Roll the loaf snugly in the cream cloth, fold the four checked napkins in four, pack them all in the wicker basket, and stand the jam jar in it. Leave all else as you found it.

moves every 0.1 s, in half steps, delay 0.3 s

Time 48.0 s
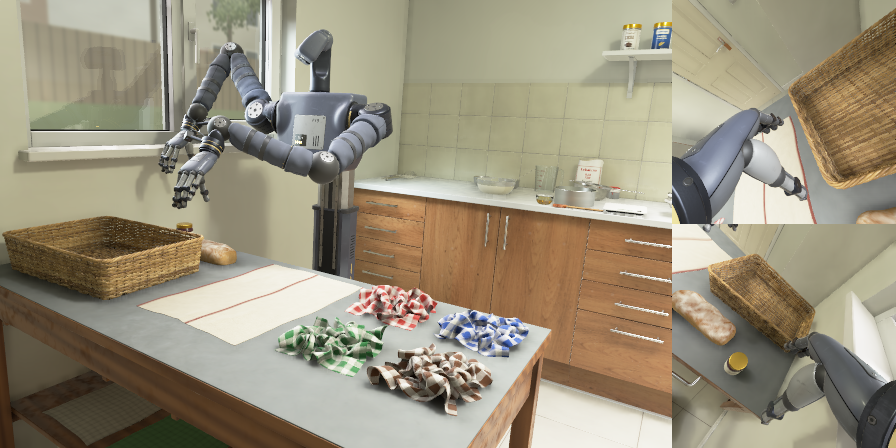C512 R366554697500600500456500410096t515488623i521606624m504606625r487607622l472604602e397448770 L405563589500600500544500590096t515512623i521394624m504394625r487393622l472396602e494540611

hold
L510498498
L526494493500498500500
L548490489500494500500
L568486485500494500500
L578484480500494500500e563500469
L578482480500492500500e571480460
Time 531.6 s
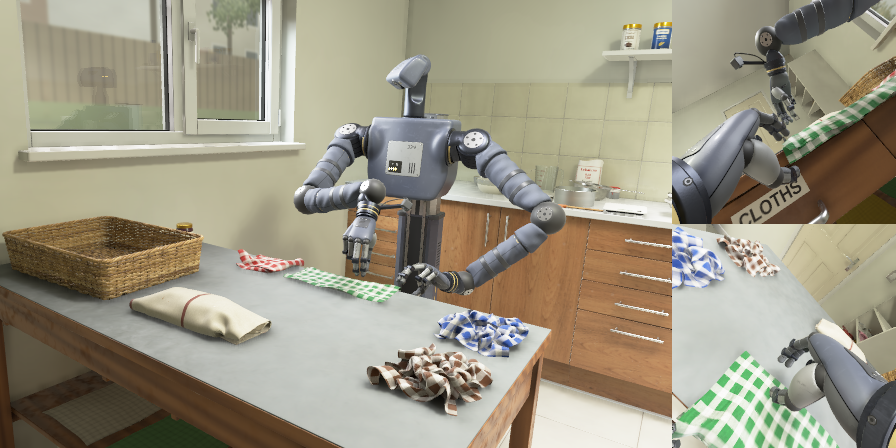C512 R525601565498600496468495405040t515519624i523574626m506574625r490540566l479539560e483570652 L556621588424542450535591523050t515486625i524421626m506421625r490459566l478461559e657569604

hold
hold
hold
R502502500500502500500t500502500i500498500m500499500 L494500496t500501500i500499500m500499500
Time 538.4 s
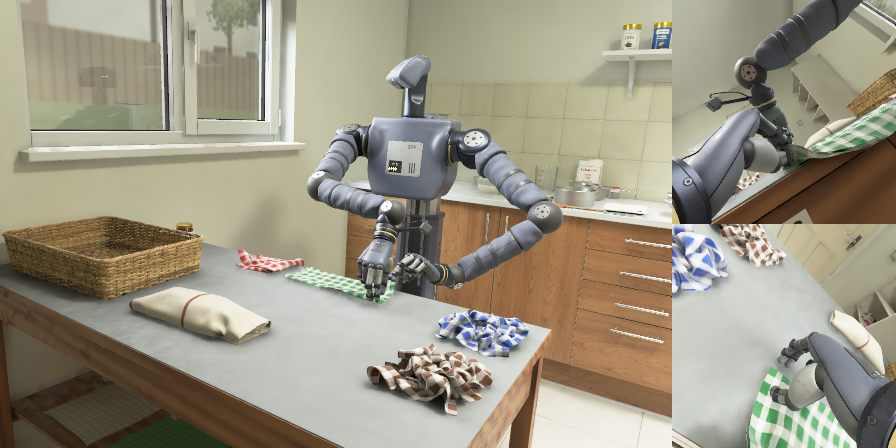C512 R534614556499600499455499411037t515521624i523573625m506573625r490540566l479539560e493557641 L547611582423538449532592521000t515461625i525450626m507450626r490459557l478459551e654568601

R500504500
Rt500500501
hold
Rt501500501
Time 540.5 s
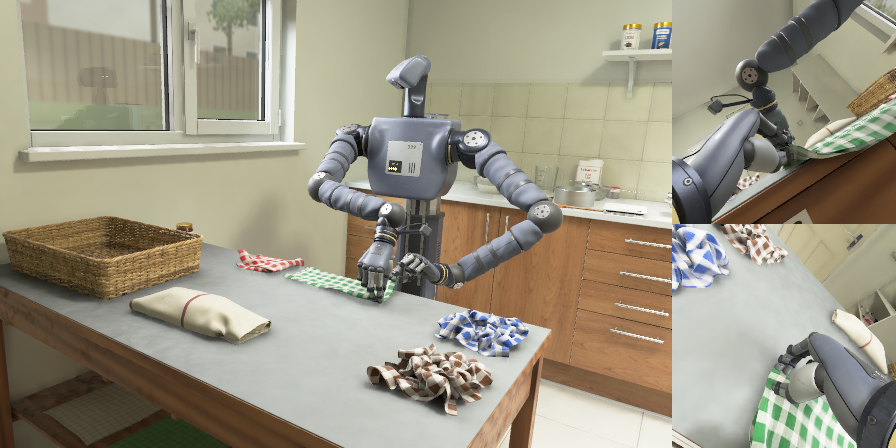C512 R534615556500600499455499410012t515529625i523557626m506557626r490540566l479539560e494558641 L547611583423538449532593521000t515461625i525450626m507450626r490457556l478459551e654567601

Rt500506499i500497499m500497499
Rt502521494i498493497m499492495r500500498l500500498
Rt504535486i497490495m498485491r500500497l501500497
Rt505540480i495486493m497480488r500500497
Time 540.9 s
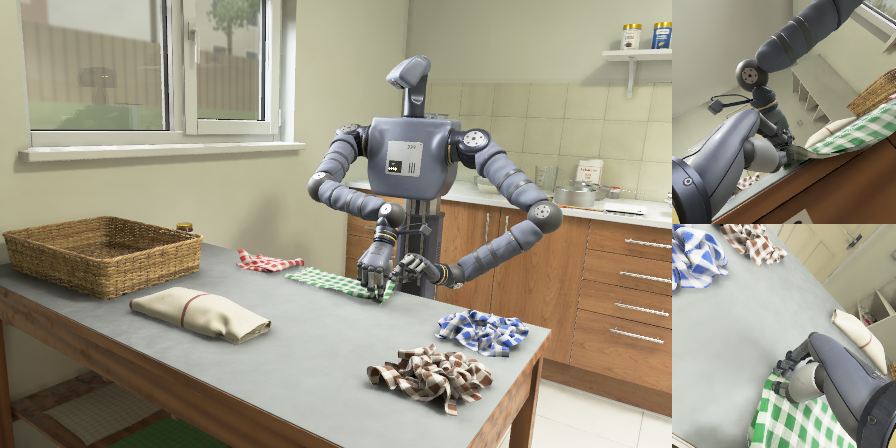C512 R534615555499600499455499411006t515529625i523549625m507552626r490540566l479539560e494558641 L547611582423538449532593521000t515461625i525450626m507450626r490457556l478459551e654568601

Rr500500497l501501497
Ri498487493m499487492r500500497
Rt508535481m498486491r500500497l500500498
Rt507535481i495487492m498485491r500500497l500500498
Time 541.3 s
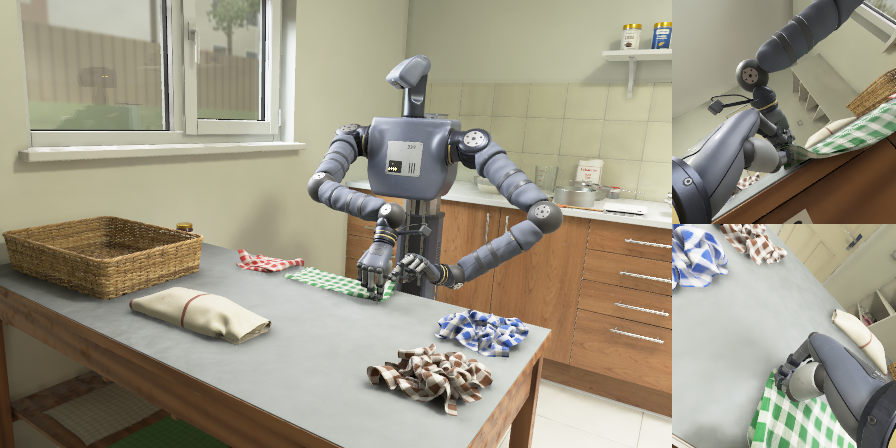C512 R534615556499600499455499411000t511538623i519542622m506545623r490540564l479539558e494558641 L547611582423538449532592521000t515461625i525450626m507450626r490457556l478459551e654568601

Rl500500498
Rr500501497l500501498
Rt507535481l500501498
Rl500501498
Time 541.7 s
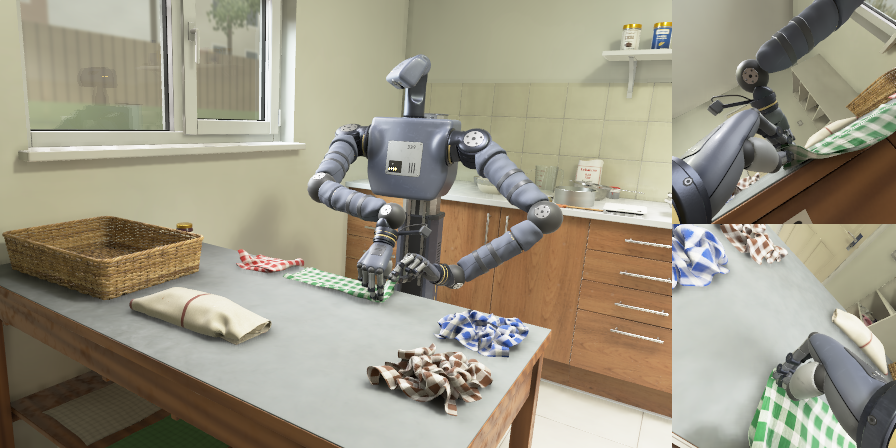C512 R534616556499600499455499411000t513540623i522543623m506546624r490540560l479540554e494558641 L547611582423538449532593521000t515461625i525450626m507450626r490457556l478459551e654567601

Ri494486492r499501499
Rl500501499
Rr500501499
Ri494486492r500501499
Rr500502499
R500500500
R498494500498500500500m498484490 L498496502498502498500
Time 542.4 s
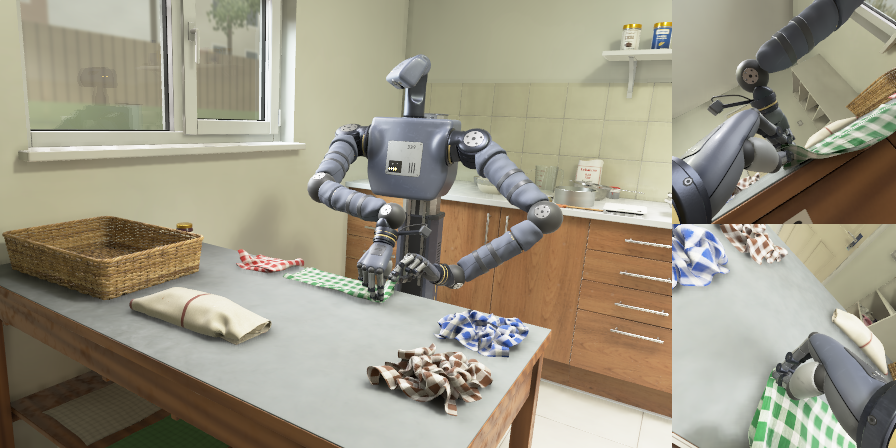C512 R534616556499600499455499411000t514541623i523543623m506546624r490542556l478542551e494558641 L547611582423538449532593521000t515461625i525450626m507450626r490457556l478459551e654568601

R496486502 L496494502496502494500
R494478506496500502500 L494490504494500492500
R492474508494500502500 L492488506492500490500
R486474510 L488484508490500486500
R482472512496500502500 L484480510488500482500
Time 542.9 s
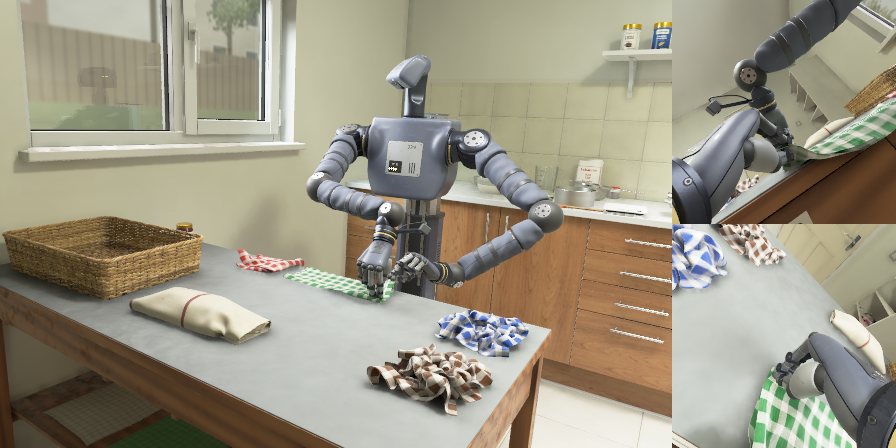C512 R533614556499600498455498411000t514541623i523544623m506546624r490543556l478542551e493558641 L546611583424539449534592519000t515461625i525450626m507450626r490457556l478459551e654567600

R478472514496500502500t505526488i497493496m499491493 L480478512484500478500
R478472516496500502500r500500501e466486509 L478476516481500474500e498484488
R476474519496500502500t506532483i496489494m499488491r499500500e466486509 L478476518483500474500
R478478516496500502500t505524488i497492496m499491494r500501498l500501498 L480478514485500476500
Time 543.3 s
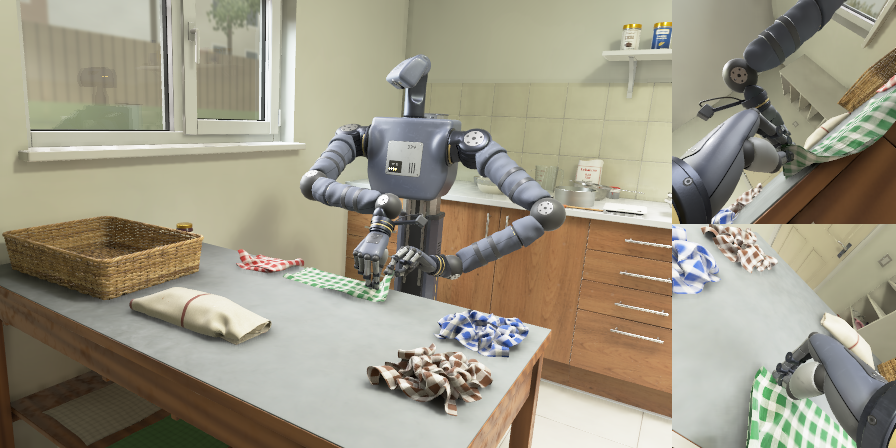C512 R531609558498600495455494411000t514541623i523544623m506546624r490543556l478542551e487557642 L544608584427542446543590513000t515461625i525450626m507450626r490457556l478459551e655565600

R482482512t504515493i499496498m499495497 L484482510488500482500
R490486508t503506497i500500499m499499499r500501498 L490488508492502488500
R496494504t502498500i501503501m499502501
Rt502498500r500499502l501499502
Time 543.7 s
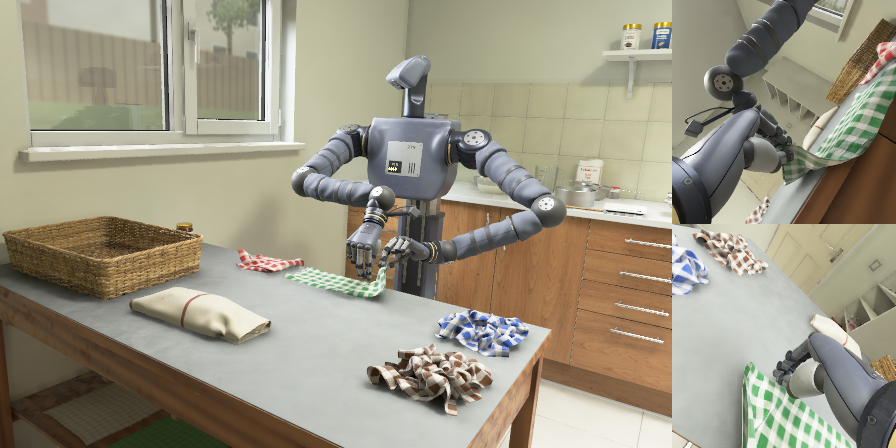C512 R525603562496600491456490411000t514543623i523546624m506548624r490544555l478542550e480555645 L540603588437548439560580501000t514461625i525450626m507450626r490457556l478459551e655562598

Rr500498503l501498503 L500500500
Rt501504498i499498499m500498499r500498504l501498504
R500500500t503519492i497491496m500491495r500499503
Rt505530483i495485492m499485490r500500501
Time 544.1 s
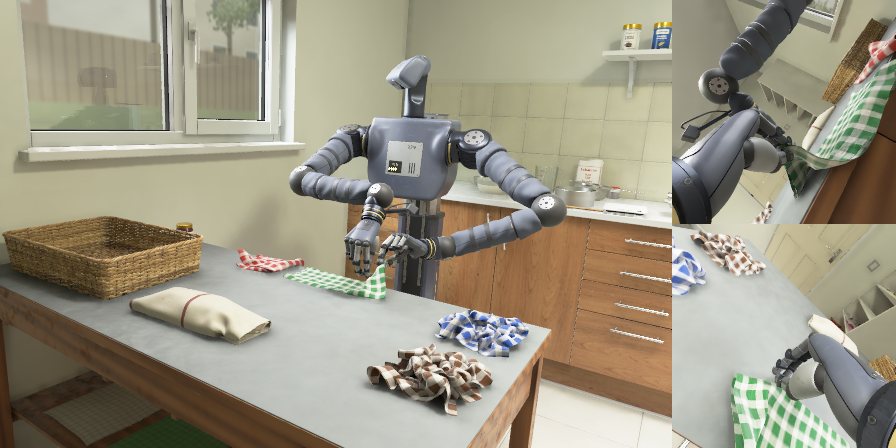C512 R525601562496600491456490411000t516540623i525550625m505550625r490543555l478542550e479554645 L539602588438549439562578499000t514461625i525450626m507450626r490457556l478459551e654562597

R502500498t504524487i496489494m500490493r500500501 L502502498500500502500
R504500496t502499498i502506501m500509501r500500502l500500502 L504506494502500504500
R508500494502500500500t499473503i504526503m501525504r500497504l500499504 L508510490504498508500
R510498492t498462504i501530502m500529504r500499506l500499503 L512516484506498512500
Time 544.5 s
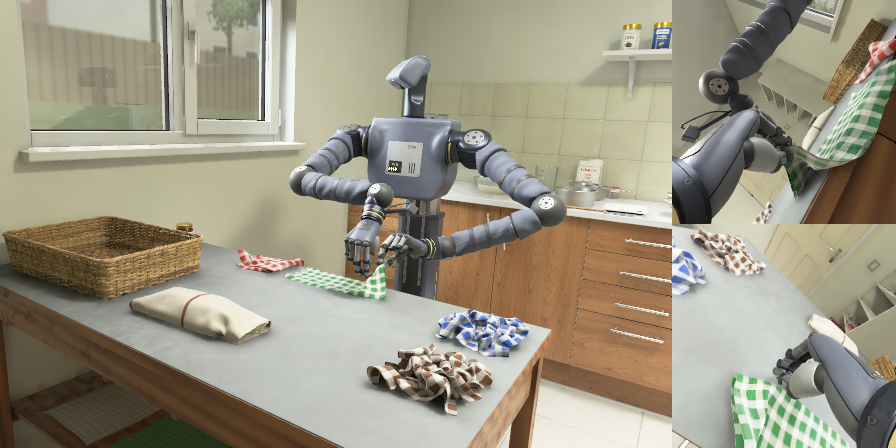C512 R525601562496600491456490411000t516546620i522551625m506546623r490542559l479540553e479554645 L539602588438549439562578499000t514461625i525450626m507450626r490457556l478459551e654562597

R514498490504500498500t498469503i500520500m499522502 L514518482508500514500
R514500490504500498500t499486500i498510498m499514499l500500502 L516518482508500514500
R514502490504502498500t500497500i498504499m500507499 L514518482510500514500
R514504492i498502499r500500501 L512520484510498512500
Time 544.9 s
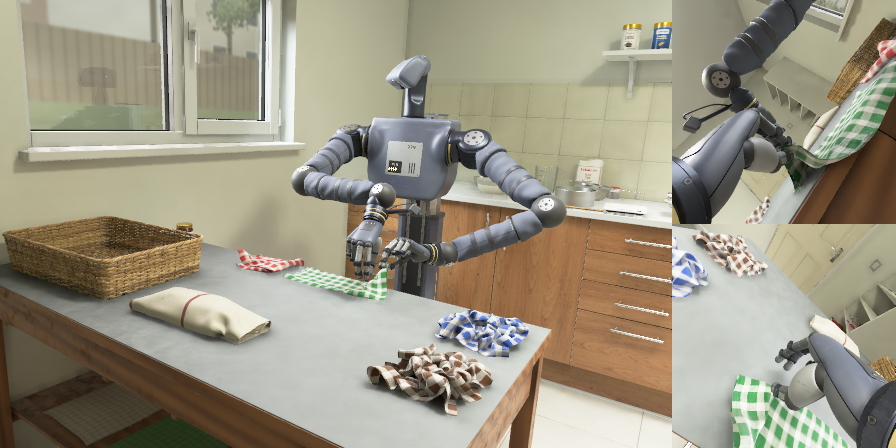C512 R526601561496600492456491411040t516519624i527576628m507572626r490540564l478539557e481554644 L541604586435547440557582502000t514461625i525450626m507450626r490457556l478459551e655563598

R512508492504500500500l501500501 L508518486508498512500
R512512494m500499500 L506516488506500512500
R514514494502500498500t500501501m500499500 L504514488508500512500
R512514494502500498500i499499500 L504514490508500512500
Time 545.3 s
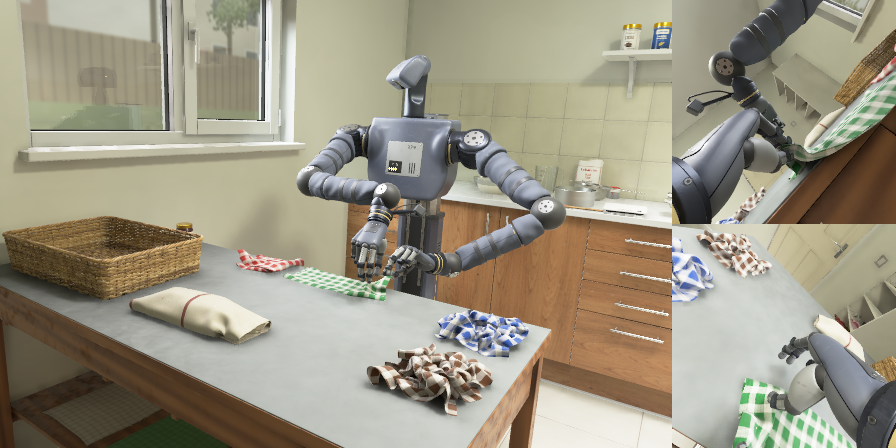C512 R529602559498600495455495411054t515512624i524581626m506581625r490541566l478539559e485554642 L543608582431544443548587509000t515461625i525450626m507450626r490457556l478459551e655564599

R512512496504500498500 L504512490506500510500
R508510496i500499500 L502512492504500506500
R506506498 L502506494504500504500
L500502498
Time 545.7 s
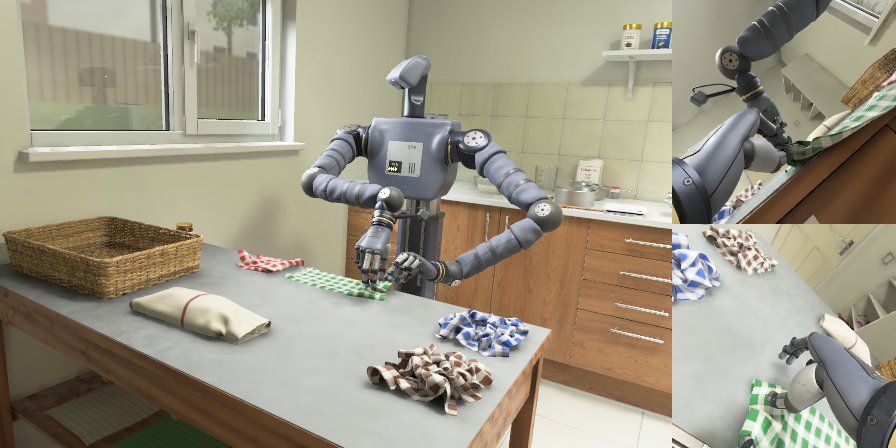C512 R532605558498600498455497411053t515513624i524581626m506581625r490541566l479539559e488555641 L544611580427541446540591514000t515461625i525450626m507450626r490457556l478459551e653566599

hold
hold
L500500500
hold
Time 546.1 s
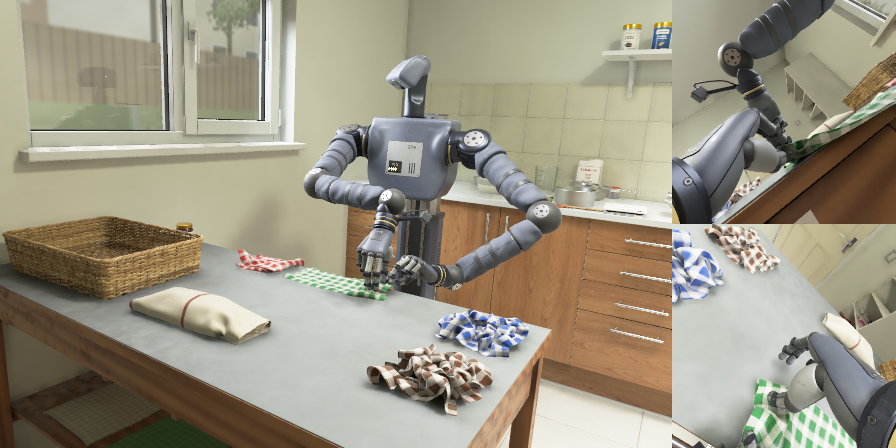C512 R533606557499600499455498411052t515513625i524580626m506581625r490541566l479539559e490555640 L544612578426540447538591516000t515461625i525450626m507450626r490457556l478459551e653567600

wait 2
R500502502500496500500t500502500i500497500m500497500 L502500504500500502500
R502504506500492498500t500504500m500498500 L504500506502500504500
R506506510500486498500t501517498i499492499m500492498r500500498l500500499 L506502510504500504500
R506506512500482500500t500504500i500497500m500498500r500499500l500500501e482498506 L508500512504500506500
R506506514500482500500t500514498i499492499m500492499r500500498l500500499 L508500514504500506500
R506506514500482498500t499494501i500502500m500502501r500500501l500500501 L508502512504500506500
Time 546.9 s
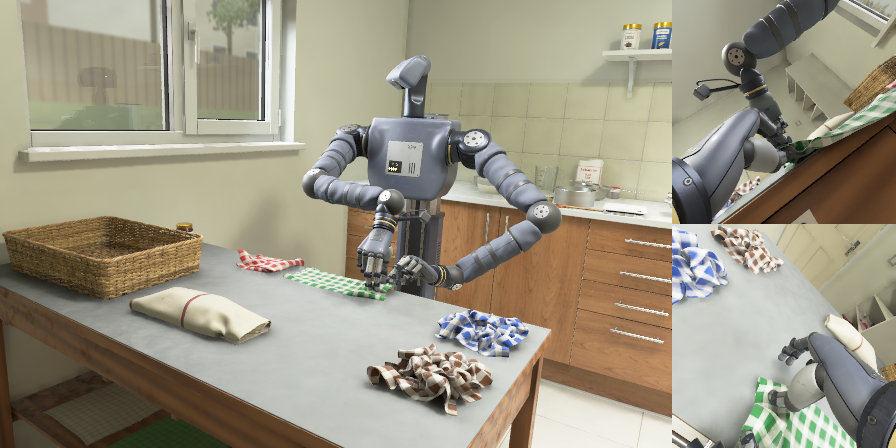C512 R534607558499600499457498410049t515514625i524578626m506579625r490541566l479539559e489555641 L545612579425539447537592516000t515461625i525450626m507450626r490457556l478459551e653568600

R506510510500484500500 L508502510504500506500
R504514508500490500500 L506500508
R502518504 L502500504502500502500
R500522502500498500500
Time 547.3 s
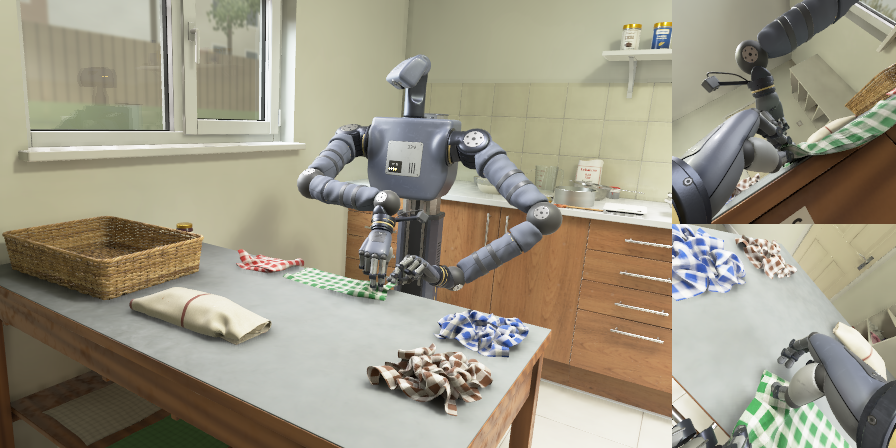C512 R535608561500600498471498404035t515523624i523573625m506574625r490540565l479539559e485556643 L547613582423538448532593520000t515461625i525450626m507450626r490457556l478459551e654568601

R500524500 L500500500
R500522500
R500518500
R500512500
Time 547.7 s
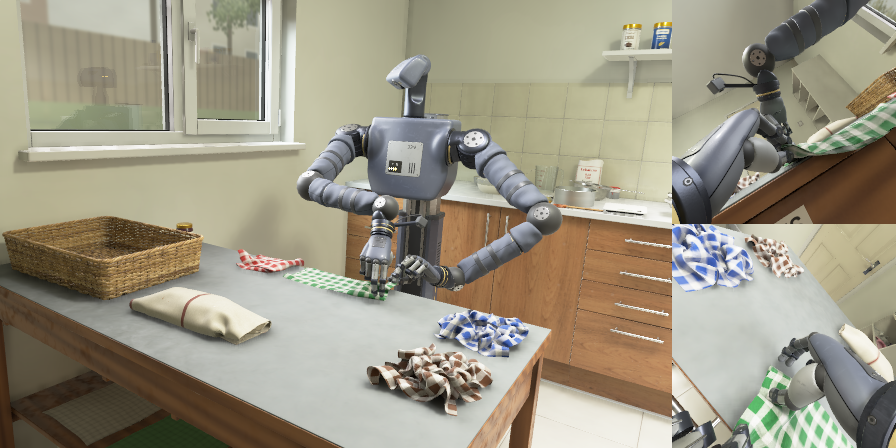C512 R536612561500600498475498403043t515518625i523576625m506576625r490540566l478539560e485558644 L547613583423537449531593521000t515461625i525450626m507450626r490457556l478459551e654569601

R500506500
hold
hold
Rt500507500i500496500m500495500 L498500496
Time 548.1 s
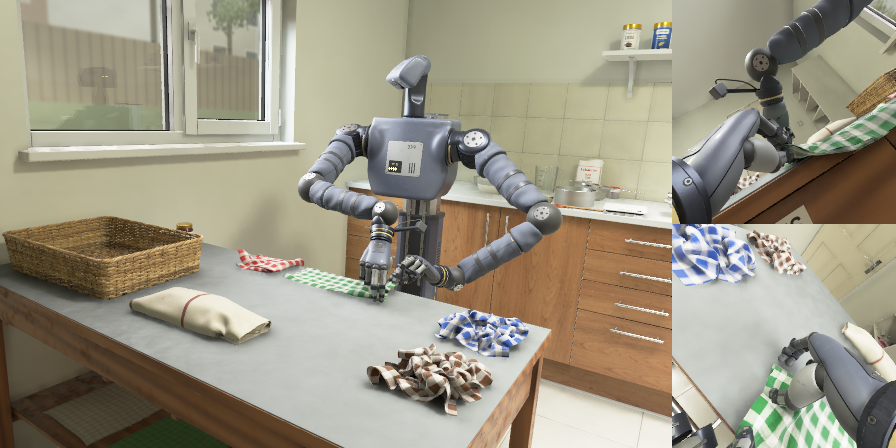C512 R536615561500600498475498403043t515518625i523576625m506576625r490540566l478539560e486559644 L547612583423537449531593521000t515461625i525450626m507450626r490457556l478459551e654569601

R500506500500500500500 L496500494
R498506500i500496500m500495500 L494500494
Rt501507499i500496500m500495500 L496500494
Rt501502499i500496500m500495500 L496500492
Ri500496500m500495500 L496500492
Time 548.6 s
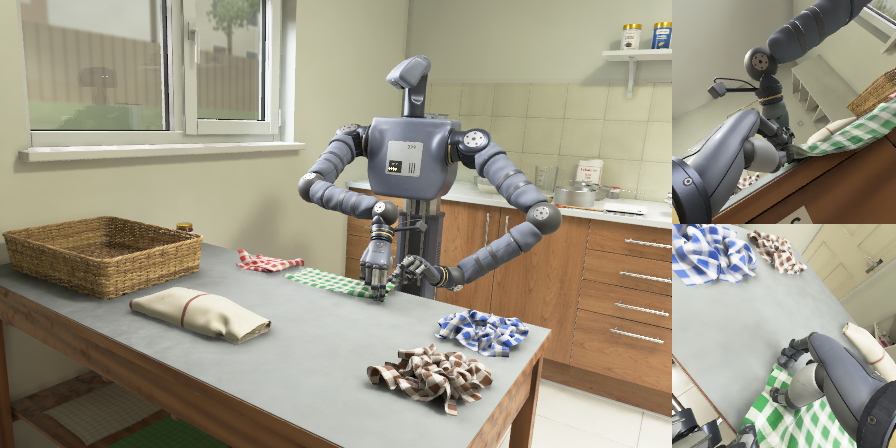C512 R536615561500600499475499403037t514520625i523572625m506572625r490540566l478539560e486559644 L547612582423537449531593521000t515461625i525450626m507450626r490457556l478459551e654569601

Ri500496500m500495500 L494500494
Rt501500500i500496500m500495500 L496502494
Ri500496500m500495500
Ri500496500m500495500 L500500498
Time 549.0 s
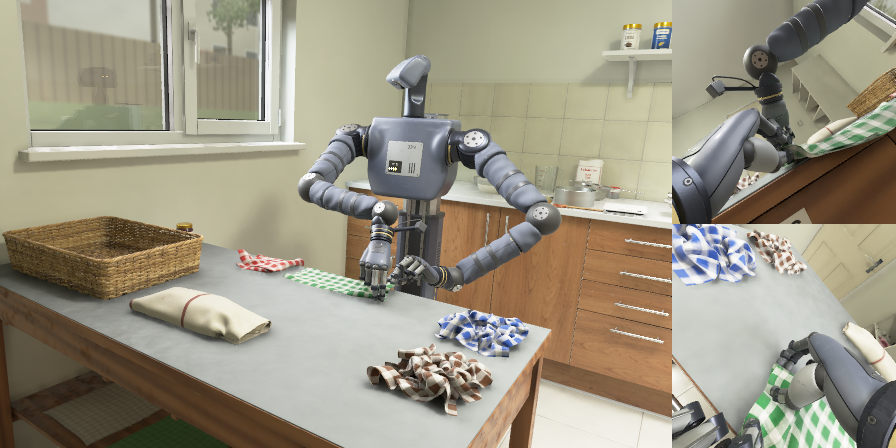C512 R536615561500600499475499403031t515521624i523567625m506566625r490540566l478539560e486559644 L546612581423537449531593521000t515461625i525450626m507450626r490457556l478459551e653569601

Ri500496500m500495500
Ri500496500m500494500
Ri500495500m500494499
Ri500495500m500494499
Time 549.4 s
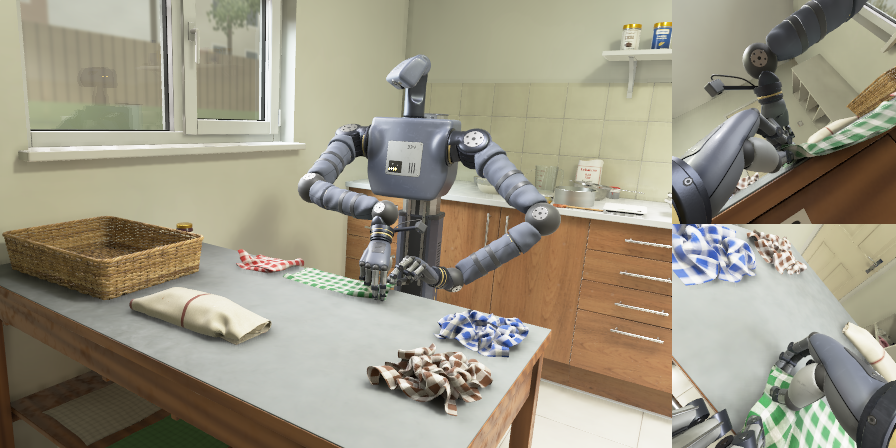C512 R536615561500600499475499403025t515521624i523562625m506560626r490540566l478539560e486559644 L546613580423537449531593521000t515461625i525450626m507450626r490457556l478459551e653569601

Ri500495500m500494499
Ri500495500m500495500
Ri500495500m500495500
Ri500495500m500495500
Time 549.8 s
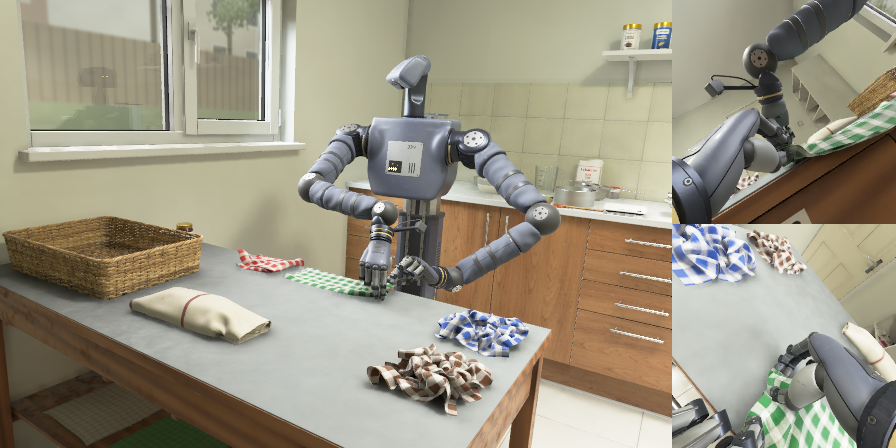C512 R536615561500600499475499403020t515520624i524557625m506554625r490540566l478539560e486559644 L546613580423537449531593521000t515461625i525450626m507450626r490457556l478459551e653569601

Ri500494499
Rt500505500i500498499m500498499
Rt501520496i498493496m499492495r500500498l500500499
Rt503534490i496487494m498486491r500500497l501500497
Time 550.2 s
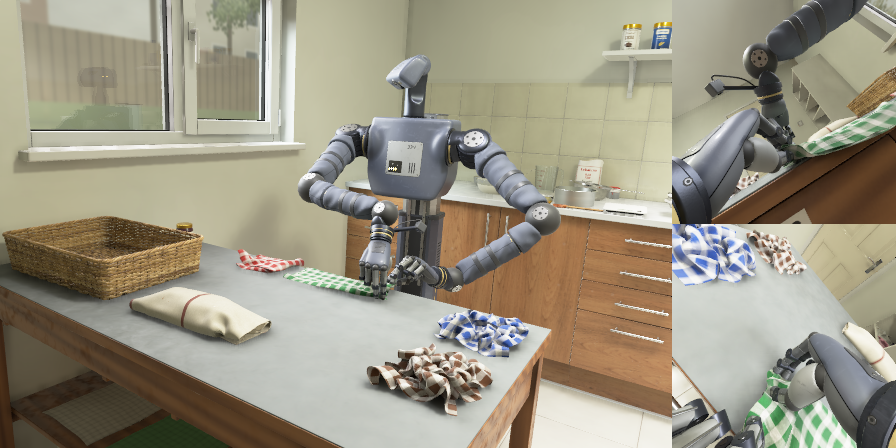C512 R536615561500600499475499403015t515520624i524552626m506550626r490540566l478539560e486559644 L546613580423537449531593521000t515461625i525450626m507450626r490457556l478459551e653569601

Rt505540484i495483492m497483489r500500497
Ri494485493m498485491r500500497l501501497
Rt504534485r500500497
Rt505535483i494484491r500500497l500500498
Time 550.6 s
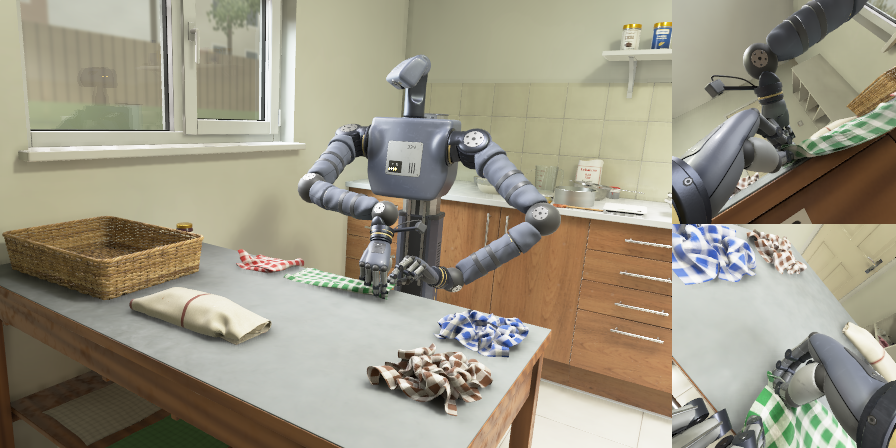C512 R536616561500600499475499403000t515532623i524545623m506544623r490540564l479539558e486559644 L546613580423537449531593521000t515461625i525450626m507450626r490457556l478459551e653569601

R500504502t505536483m498485490r500500497l500500498
Rl500500498
Rr500501497l500501498
R500502502t505536483l500501498 L498498500
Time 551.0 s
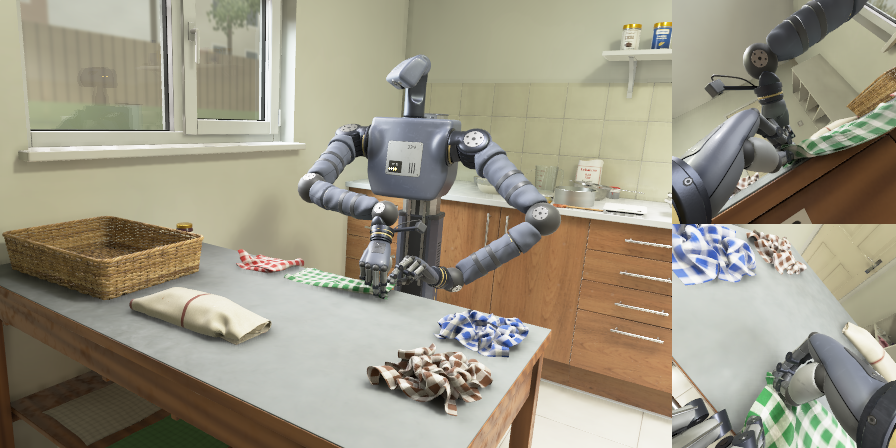C512 R536615561500600498475498403000t515532623i523545624m506544624r490540561l479540555e486559644 L546613580423537449531593521000t515461625i525450626m507450626r490457556l478459551e653569601

R498496502500502500500l500501498 L498496502498500498500e498492494
R496490502500506500500r499501499 L498490506496500494500
R494480502498508502500l500501499 L496486508494500490500
R492474504496510502500t504535483r500501499 L494484510494500488500
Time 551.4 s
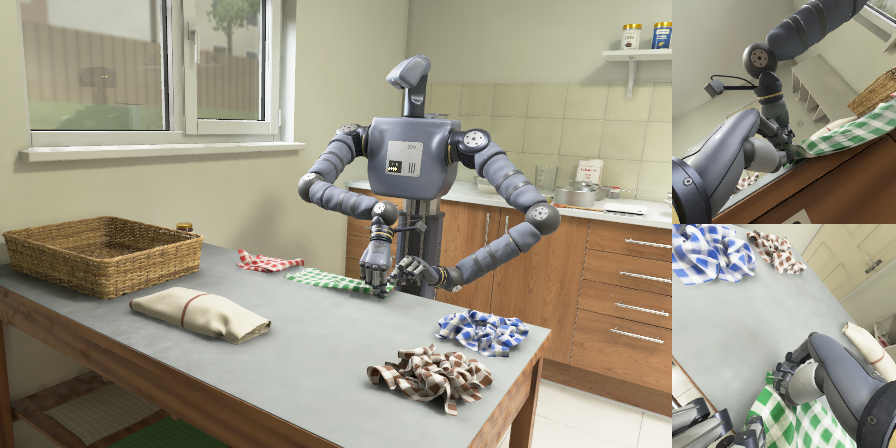C512 R536615561500600498475499403000t515533623i523545624m506544624r490541557l478541552e486559645 L545612580423537449531593521000t515461625i525450626m507450626r490457556l478459551e653569601

R488474508498510502500r500501499 L492480512492500486500
R484476510500510500500r500501499 L488480514490500484500
R482476510500510500500e484486500 L482480514486502482500
R480476510500508500500 L480480516486502480500
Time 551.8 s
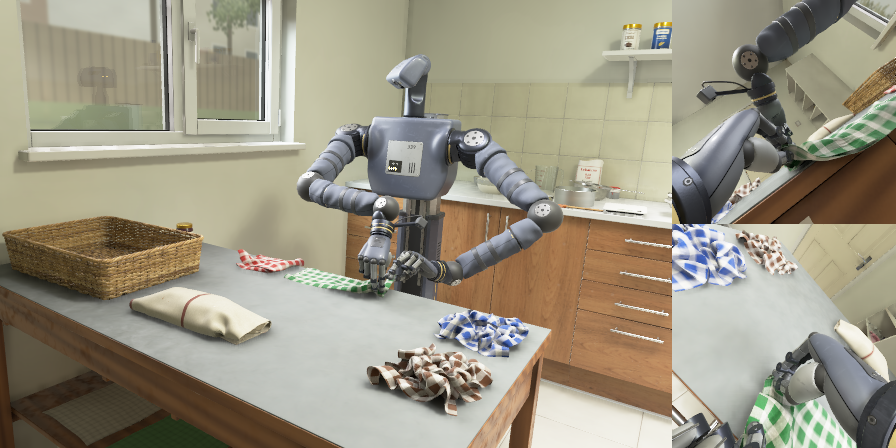C512 R534611562499600497469497405000t516534623i523545624m506544624r490542556l478542551e485558644 L545610582426541447538591516000t515461625i525450626m507450626r490457556l478459551e654566600

R478476512500508500500 L482480518486500478500
R480480512500508500500 L484482516486500480500
R484484508500508500500 L486486512490500484500
R490490504 L490490508494500490500
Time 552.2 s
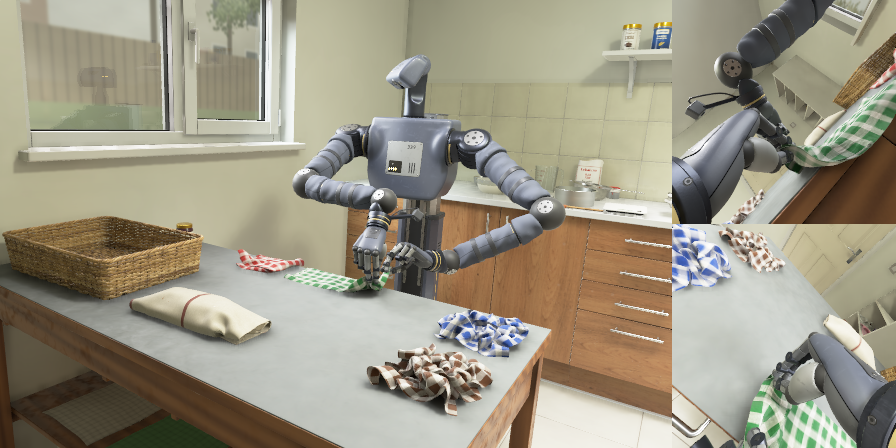C512 R530606564499600497462497407000t516534623i523545624m506544624r490543556l478542551e481556645 L541605585431545443550586507000t514461625i525450626m507450626r490457556l478459551e655564599

R496496502
hold
hold
hold
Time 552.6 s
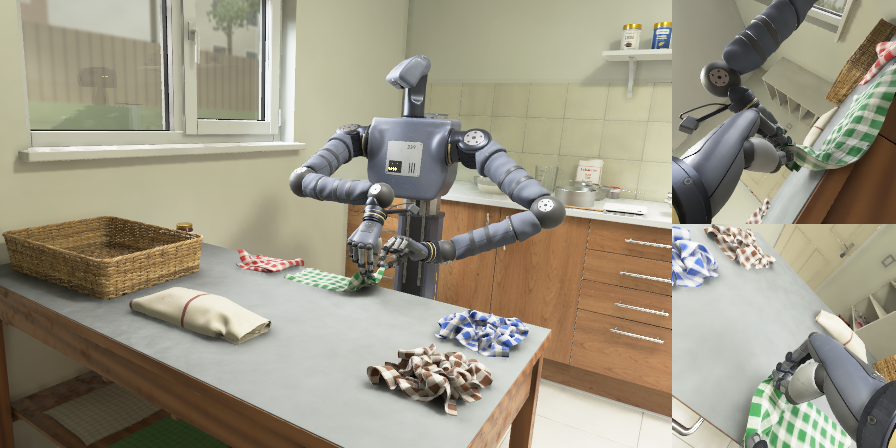C512 R527603566499600497458497409000t516534623i523545624m506544624r490543556l478542551e479555646 L539603587436548440559581502000t514461625i525450626m507450626r490457556l478459551e654563598

R498498500 L500500500500500498500
R492492504 L494494504496500492500
R484484508500500498500 L486486510490500486500
R476476515498500496500 L476476519486500480500
R466468517498500494500 L470470523481500474500e474492481
R464466519498500494500 L469468525479500470500
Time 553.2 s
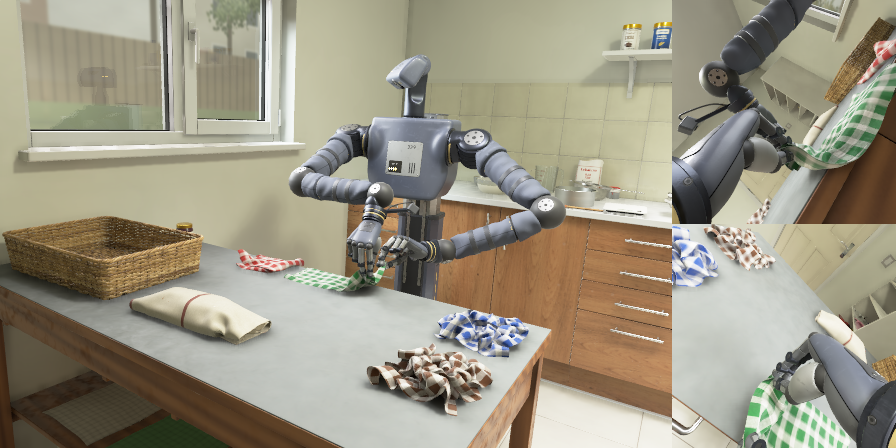C512 R527603566499600497458497409000t516534623i523545624m506544624r490543556l478542551e478555646 L539602588437548439561579501000t514461625i525450626m507450626r490457556l478459551e654563598

R464466519498500494500 L469468525479500470500
R466468521496500494500e459486527 L469470525481500470500
R466468521496500492500 L468470523479500470500
R464468521496500488500 L468470523479500468500
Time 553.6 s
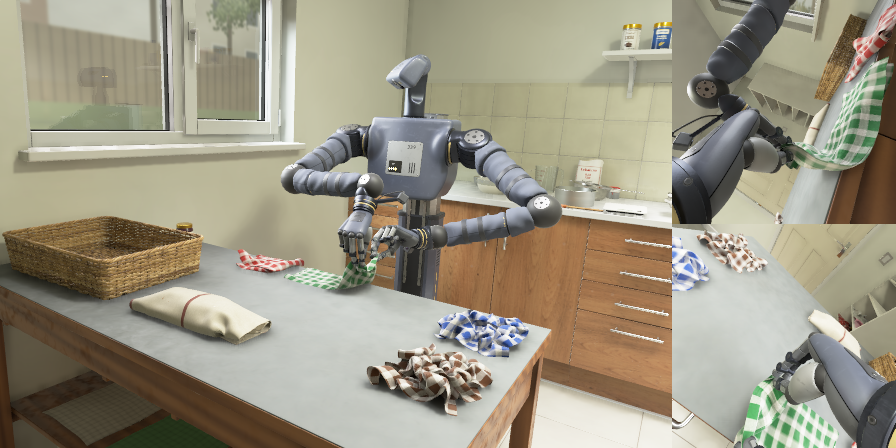C512 R520596570502600495458497409000t516534623i523545624m506544624r490543556l478542551e470553650 L533597592446550432574567491000t514461625i525450626m507450626r490457556l478459551e649562594

R464470521494498486500 L470470523479500468500
R466470521494498486500 L470470523479500470500e425480472
R468470521494500486500 L470472523479500470500
R470476517494500486500 L474478519481500470500
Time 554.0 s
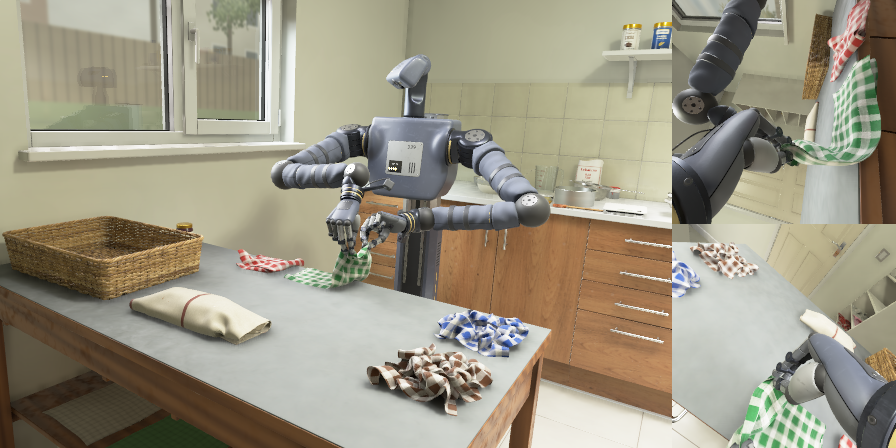C512 R513589574509599492458496409000t516534623i523545624m506544624r490543556l478542551e462551657 L527590596457551425586547483000t513461625i525450626m507449627r490457556l478459551e638561589

R474486515494500486500 L478486516481500472500
R478500514496500486500 L480498514483500476500
R478512516494498486500 L480512514483500476500
R472524519494498486500 L474524517483500476500e434502503
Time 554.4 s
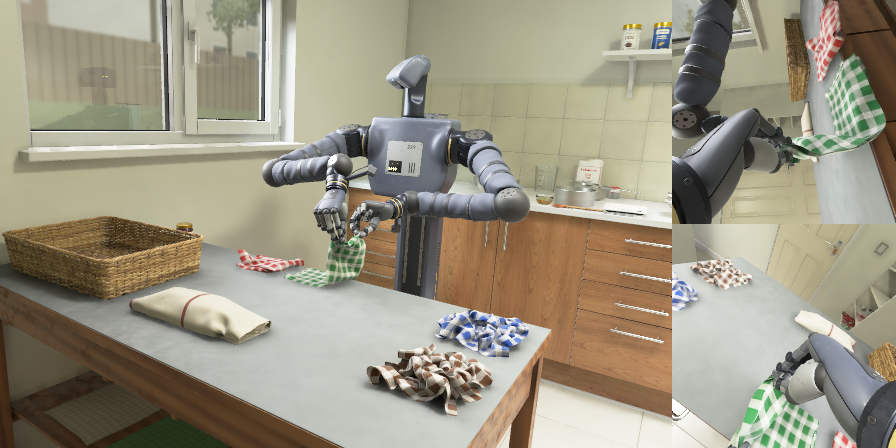C512 R507583578519597487458496409000t516534623i523545624m506544624r490543556l478542551e454551666 L521584601468547418594524477000t512461625i525451625m507449627r490457556l478459551e622557584

R468530521494500486500e475514555 L468530523485500476500e428504510
R466534523494500486500 L467532525485500476500
R465534525494500486500 L467532525484500478500
R467534525494500486500 L468534523484500478500
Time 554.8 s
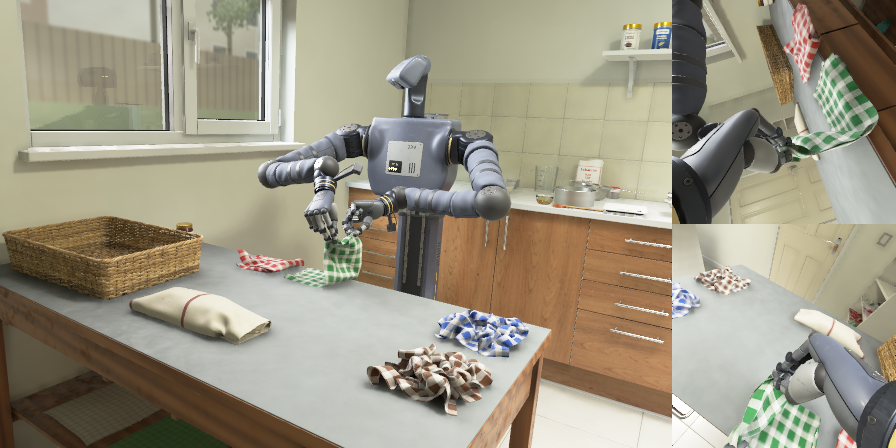C512 R503584581528595483459496409000t516534623i523545624m506544624r490543556l478542551e449554676 L518585603475542413597506475000t512460624i524451625m507448627r490457556l478459551e608556584

R466532523494500486500 L468534523486500478500
R466532521494500486500 L468532523486500478500
R466532521494500488500 L468532523486500478500
R468534521494500488500 L470534521488500480500e447506529
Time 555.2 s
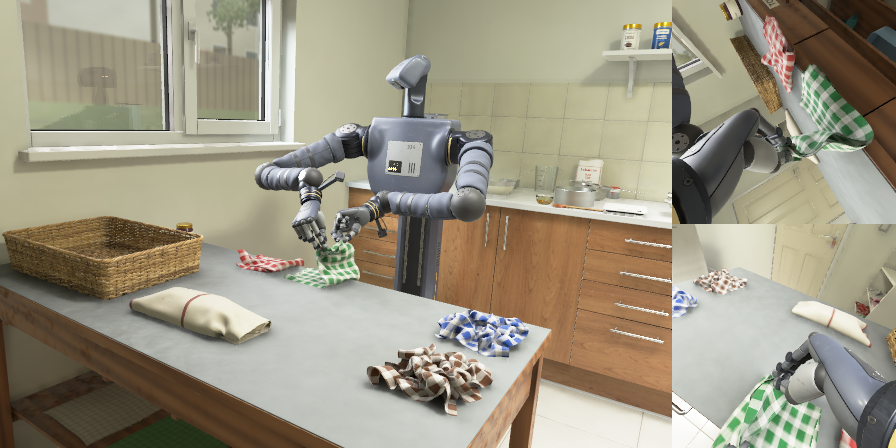C512 R495592586538590479458496409000t516534623i523545624m506544624r490543556l478542551e445557688 L510593609483534407596484476000t511460624i524452625m507448627r490457556l478459551e593559588

R470532521494500488500 L472534519490500482500e453506529
R472532521496498488500 L472532519490502482500e465522535
R470532521496500488500 L474532519488502482500e475536541
R472530519496500490500 L476530519490500484500e483540540
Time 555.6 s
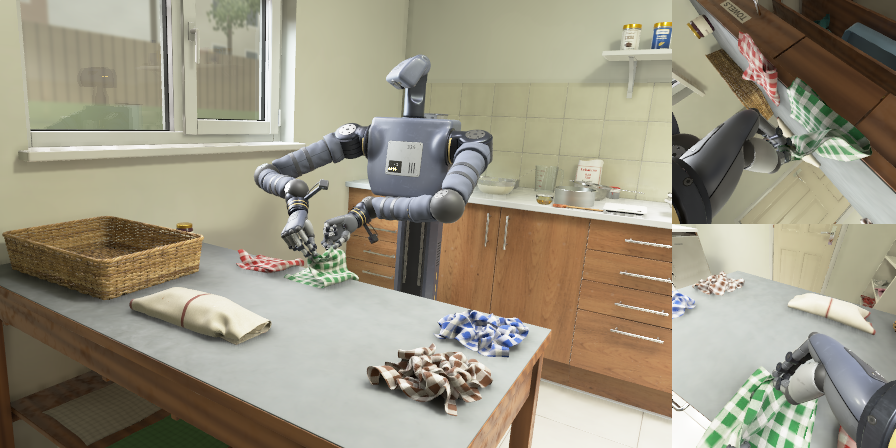C512 R488599590547585475458496409000t516534623i523545624m506544624r490543556l478542551e443558699 L503600613488526404592467479000t510460624i524453625m507447628r490457556l478459551e581561595

R476528517496500492500 L478528516492500486500t511459478e487540540
R478526514496500492500 L480524514494500490500m496526484e493538536
R480524512496500494500 L482522512494502492500t514464480e497536534
R486518510498500496500 L486518510496502494500e499528528
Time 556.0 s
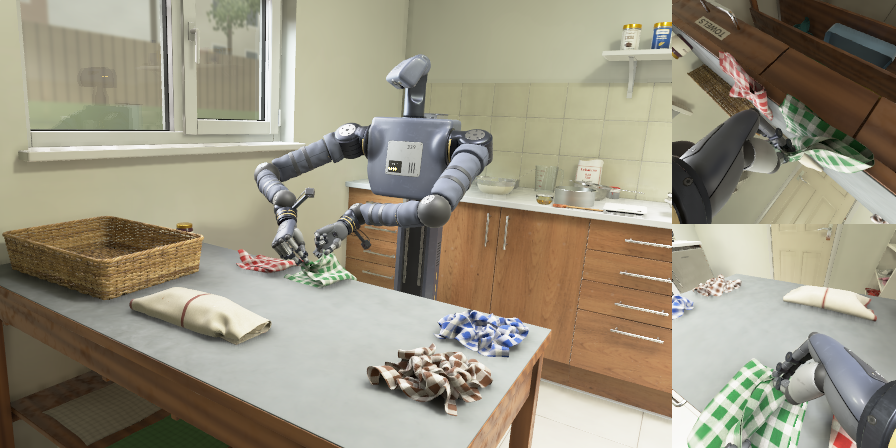C512 R482606595554580472458497409000t516534623i523545624m506544624r490543556l478542551e441558706 L498607617490519402587454482000t507458623i522458623m507445628r490457556l478459551e575568603

R490512508500500496500 L492512508498500496500e500518520
Le500510510
R498502500
L500500500
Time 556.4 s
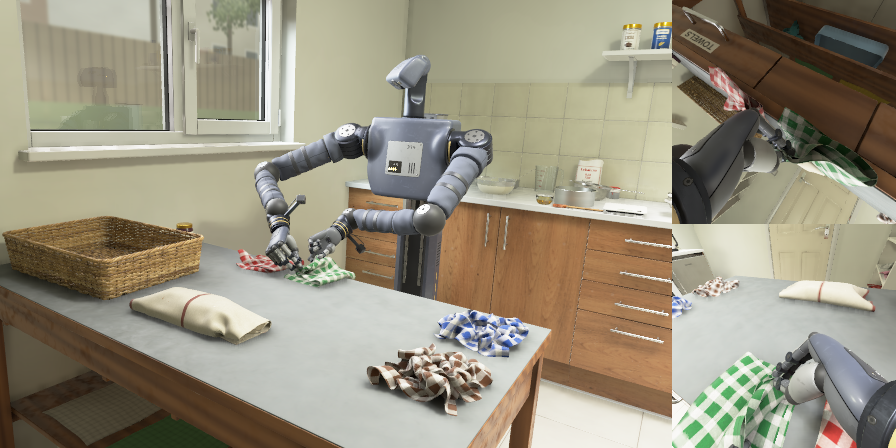C512 R478611597557576470458496409000t516534623i523545624m506544624r490543556l478542551e441558710 L494611620491515402583447484000t505456622i522459622m508445628r490457556l478459551e573575610

hold
hold
L500500500
R500500502 L498500500
R498500502 L496500502498500500500e502508508
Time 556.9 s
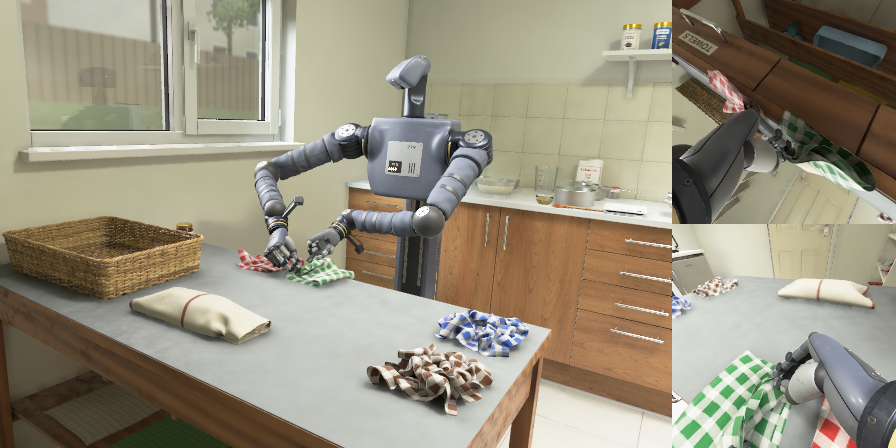C512 R477611598558576470458497409000t516534623i523545624m506544624r490543556l478542551e441557710 L493612620492515402583446485000t505456622i522459622m508445628r490457556l478459551e573576612

R492500504498498500500 L494500506e502514514
R488500504 L492502510498500498500e500516518
R486500506 L490502510e498514518
R484500506 L490502510498502498500e498514520
R486500504 L490500508498502498500e498512518
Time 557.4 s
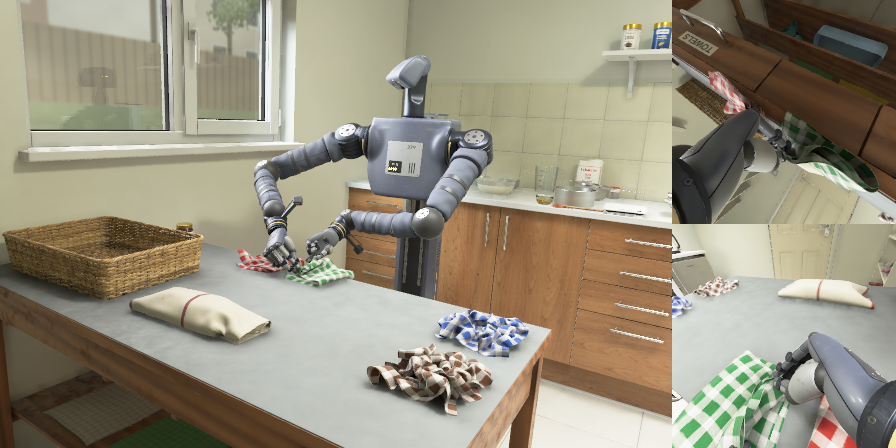C512 R476611598559575470459496409000t516534623i523545624m506544624r490543556l478542551e441557710 L492612621492514401583446485000t505456622i522459622m508445628r490457556l478459551e574578613

R490500504 L492502508e498512518
Le500510512
hold
R500500500
